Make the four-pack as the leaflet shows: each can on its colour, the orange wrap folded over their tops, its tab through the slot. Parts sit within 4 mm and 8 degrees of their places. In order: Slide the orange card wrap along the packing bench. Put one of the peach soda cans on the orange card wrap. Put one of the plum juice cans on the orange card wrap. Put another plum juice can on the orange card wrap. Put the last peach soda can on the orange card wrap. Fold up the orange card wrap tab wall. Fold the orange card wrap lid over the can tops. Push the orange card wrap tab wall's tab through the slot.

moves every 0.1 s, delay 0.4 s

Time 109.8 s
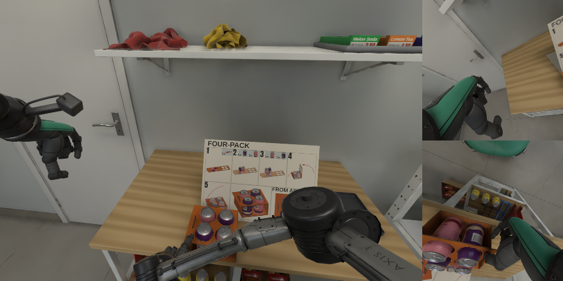C530 R477640332533524592474595485020t515522623i516569625m506545563r490543556l478542551e540570301 L416565333501600499521499402037t515489612i515418613m506457574r490459566l479461559e374557250

R501493501
R501491501
R501492500t501502500
hold
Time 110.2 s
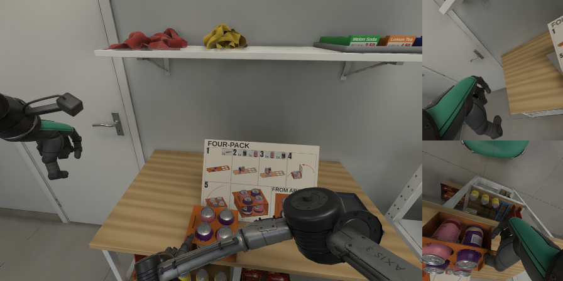C530 R477641332532525591473595484023t515519623i516569625m506545563r490543556l478542551e540571301 L416565333501600499521499402037t515489612i515418613m506457574r490459566l479461559e374557250

R500498500
R500499500
hold
hold
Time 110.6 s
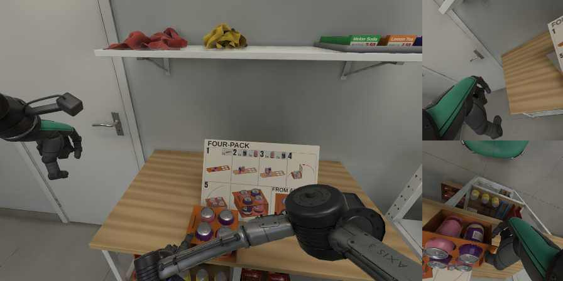C530 R477638332532525591473595483019t516524623i516572625m506545563r490543556l478542551e541569301 L416565333501600499521499402037t515489612i515418613m506457574r490459566l479461559e374557250

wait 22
R498497498t500499500i500499500
R496494495499500500500t500493501i500506501m500499503r500499502l500499501
R495490488498500500500t499482502i499516501m500500506r500499503l501498505
R495487482497500501500t499478501i499521500m500499510r500498506
R495484476496500501500m500499508e498494502
R496482473495500501500l500500502
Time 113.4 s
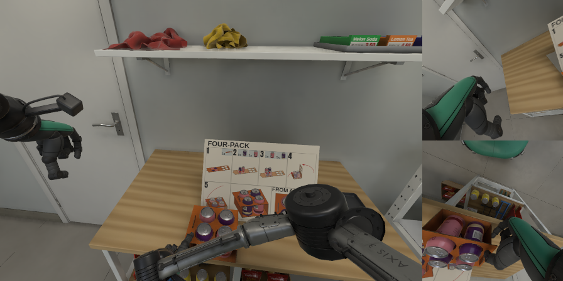C530 R477638332533525591473595483019t516524623i516571625m506545563r490543556l478542551e541569301 L416565333501600499521499402037t515489612i515418613m506457574r490459566l479461559e374557250

R497478470494500501500m500500502r500500502l500500502
R498477470494500500500r500500502
R499481476495501500500r500500502l500500502
R499487483496501500500r500500502
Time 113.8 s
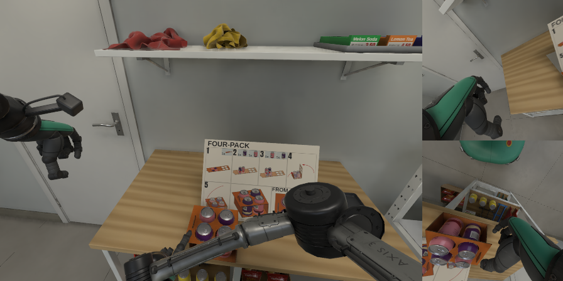C530 R475634326532529590472594480046t515506625i515589626m506544571r490541561l478540555e540568302 L416565333501600499521499402037t515489612i515418613m506457574r490459566l479461559e374557250

R500493491
R500497497
Rr500499501l501499501
hold
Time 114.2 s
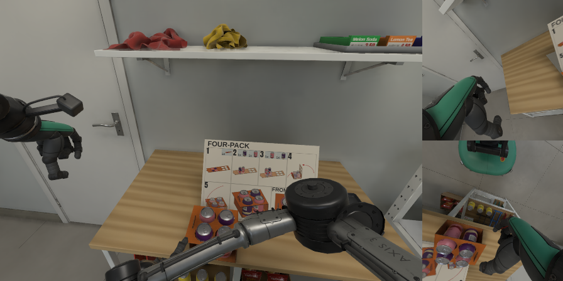C530 R474625314531536588472592472053t515500624i515593625m506543574r490541564l478540557e540566303 L416565333501600499521499402037t515489612i515418613m506457574r490459566l479461559e374557250

hold
hold
hold
hold
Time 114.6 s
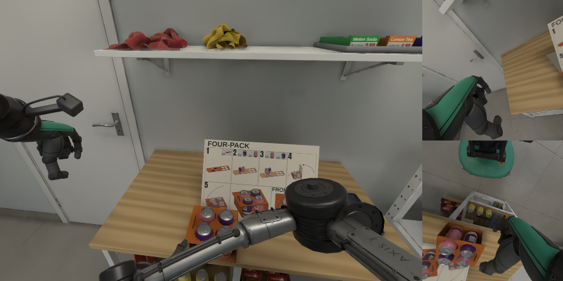C530 R474623311532538587471591470053t515500624i515593625m506543574r490541565l478540559e540566303 L416565333501600499521499402037t515489612i515418613m506457574r490459566l479461559e374557250

hold
hold
hold
hold
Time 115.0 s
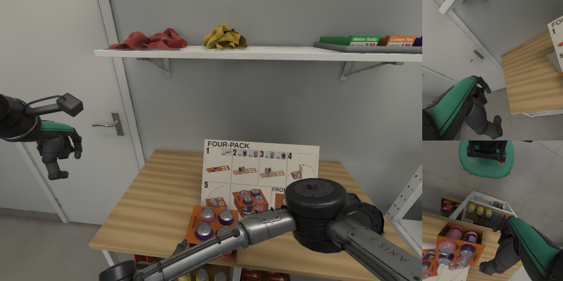C530 R474623311532538587471591470053t515500624i515593625m506543574r490540566l479539559e540566303 L416565333501600499521499402037t515489612i515418613m506457574r490459566l479461559e374557250

hold
hold
hold
hold
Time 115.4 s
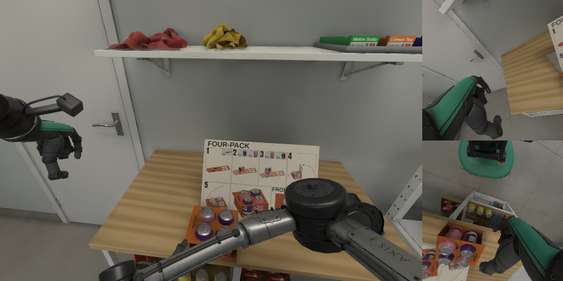C530 R474623311532538587471591470053t515500624i515593625m506543574r490540566l479539559e540566303 L416565333501600499521499402037t515489612i515418613m506457574r490459566l479461559e374557250

done
